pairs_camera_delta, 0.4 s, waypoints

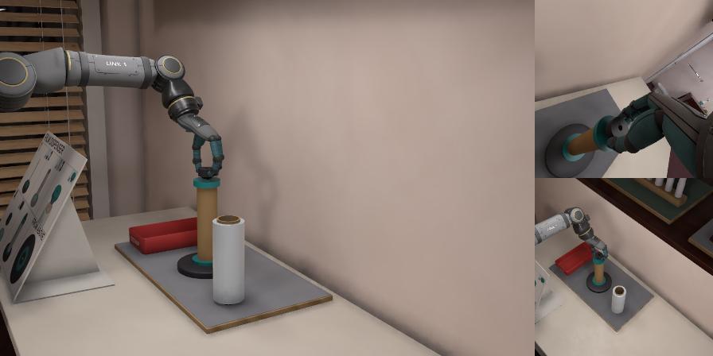R -125 -20 1219, -1 97 22, 75 16 -64, 30, tips 12 17 105, 18 60 106, 4 60 106. Base. Camera 1241, 1 -98 -22

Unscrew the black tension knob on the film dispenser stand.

position x=-1 y=+2 z=+0 rotation rx=-0.5 ry=+0.8 rz=+0.2 grip=-17 thumb thumb_x=+2 thumb_y=+19 thumb_z=-6 index index_x=-1 index_y=-12 index_z=-4 middle middle_x=+0 middle_y=-4 middle_z=-3 | base forward=+0 left=+0 turn_left=+0.0
